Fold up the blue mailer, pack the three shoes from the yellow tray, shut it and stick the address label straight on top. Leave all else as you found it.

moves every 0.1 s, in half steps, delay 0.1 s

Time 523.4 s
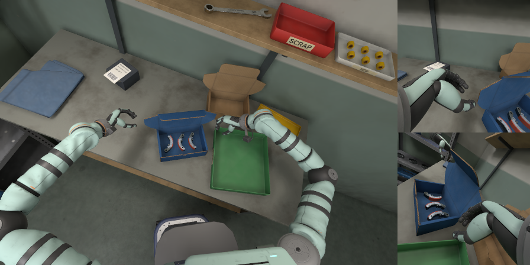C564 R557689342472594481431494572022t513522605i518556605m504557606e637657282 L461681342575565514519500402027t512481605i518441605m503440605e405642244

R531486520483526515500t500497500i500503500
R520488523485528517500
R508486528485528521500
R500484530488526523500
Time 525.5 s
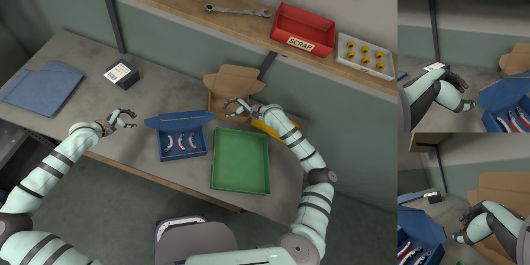C564 R558681360425564486481500598027t513520605i518559605m504559606e637660282 L461681341575565514518500402027t512481605i518441605m503440605e405651243

Le510564503
Le512558503
hold
hold
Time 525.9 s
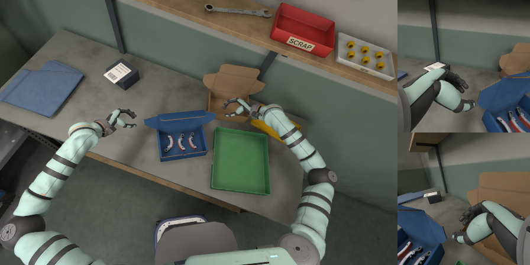C564 R558681360425564486481500598027t513520605i518559605m504559606e637660282 L461681341575565514518500402027t512481605i518441605m503440605e406661243

hold
R491504489500510500500 L516510503502500498500
R481512481500520500500 L531522510502498498500
R477514480500522500500 L541522509
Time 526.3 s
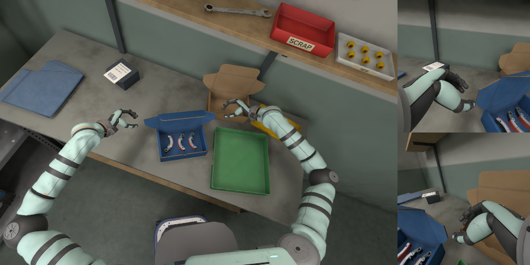C564 R555683358424565493491500600027t513520605i518559605m504559606e638659281 L465684343575564515519500402027t512481605i518441605m503440605e408663245

R475514480500520500500 L545516509
R465512486500512500500 L547514507
R455512493 L545510507
R454512495 L528506504
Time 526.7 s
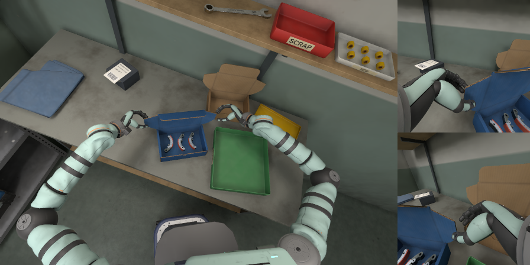C564 R548686356424565499498500600027t513520605i518559605m504559606e636659282 L474688345575564515519500402027t512481605i518441605m503440605e411666249

R456510497
R472504496
hold
R500498496
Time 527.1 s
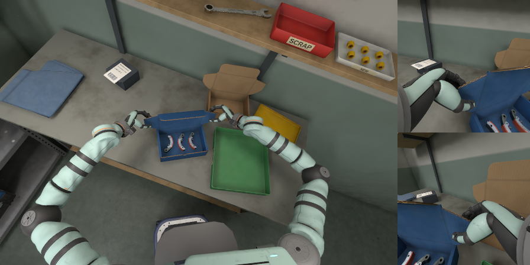C564 R542688356424565498498500600027t513520605i518559605m504559606e632662284 L475688345575564515519500402027t512481605i518441605m503440605e412667250

R502498498t500504500i500497500m500496499 Lt500496500i500502500m500503500
Rt500506500i500495500m500494499 Lt500494500i500505500m500505500
Ri500495500 Lt500494500m500505500
Rt500505500i500495500m500495500 Lt500495500i500505500m500505500
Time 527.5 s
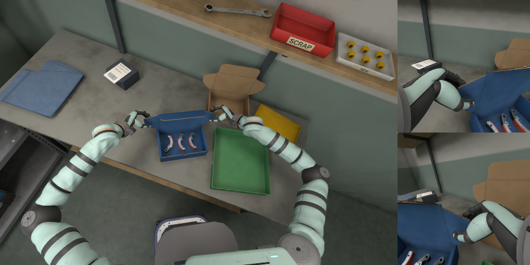C564 R542688356424565498498500600017t513525605i518555605m504554605e632662284 L475688345575564515519500402017t513475605i518445605m503445605e412667250

Rt500504500i500495500m499496500 Lt500495500i500505500m500505500
Rt500504500i500495500m499496500 Lt500495500i500505500m500505500
Rt499504500i500494500m500495500 Lt500495500i500505500m500505500
Rt499505500i500494500m500495500 Lt500495500i500505500m500506500
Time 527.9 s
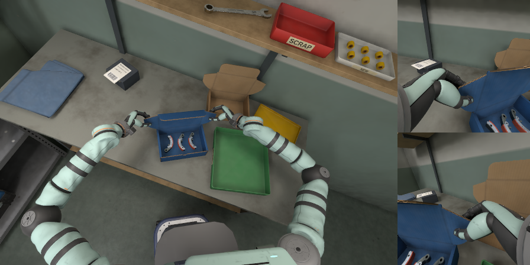C564 R542688356424565498498500600008t513529605i518549606m503549605e632662284 L475688345575564515519500402007t513470605i518450605m503450606e412667250

Rt500505500i500494500m500495500 Lt500495500i500505500m500506500
Rt500505500i500494500m500495500 Lt500494500i500506500m500506500
Rt500503500m500497500 Lt500498499i500504500m500501499
Rt501510496i499493496m500498498 Lt501489495i499506497m501504497
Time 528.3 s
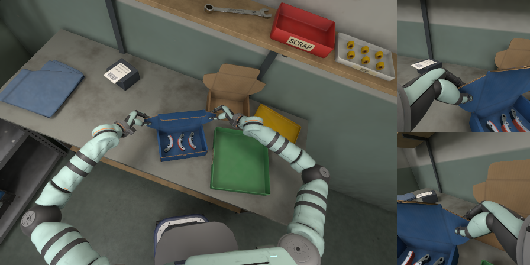C564 R542688356424565499498500600000t512532605i518544606m503545606e632662284 L475688345575564515519500402000t513468606i518455606m503455606e412667250

Rt503521491i499488494m501495497 Lt502479490i499512494m501507496
Rt504527486i498484491m501493496 Lt504473486i498515491m501509495
Rm501493496
Ri497482491m500491495 Lm500509495
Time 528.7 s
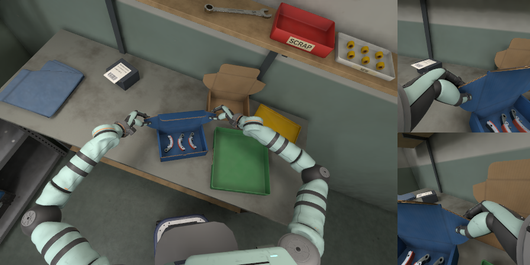C564 R542688356424565498498500600000t513534604i519544605m504545605e632662284 L475688345575564515519500402000t513466604i521456605m505455605e412667250

Lt503475487i496514493
hold
hold
hold
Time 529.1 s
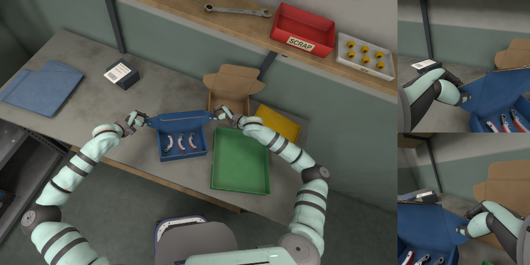C564 R542688356424565498498500600000t513534604i518544605m503544605e632662284 L475688345575564515519500402000t512465604i515455604m504455605e412667250

B500501499
B500506495
Li502516492 B499514489
B499523482
